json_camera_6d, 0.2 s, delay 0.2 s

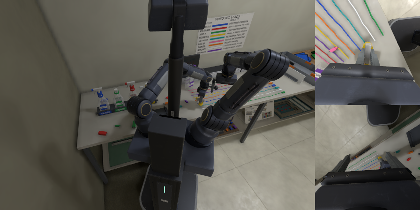R 406 -84 1020, 3 73 69, -97 -14 20, 110. L 357 -42 1323, 3 72 69, -41 64 -65, 16. Base. Camera 970, -3 -73 -69
{"right": {"position": [0.406, -0.084, 1.020], "rotation": [-0.240, 0.672, -0.701, -0.970, -0.143, 0.195], "gripper": 0.110}, "left": {"position": [0.357, -0.042, 1.323], "rotation": [0.911, 0.268, -0.315, -0.413, 0.640, -0.649], "gripper": 0.016}, "base": [0.000, 0.000, 0.000]}

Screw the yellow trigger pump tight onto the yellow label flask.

{"right": {"position": [0.406, -0.084, 1.019], "rotation": [-0.240, 0.672, -0.700, -0.970, -0.143, 0.195], "gripper": 0.110}, "left": {"position": [0.271, -0.098, 1.282], "rotation": [0.951, 0.197, -0.238, -0.308, 0.663, -0.682], "gripper": 0.008}, "base": [0.000, 0.000, 0.000]}
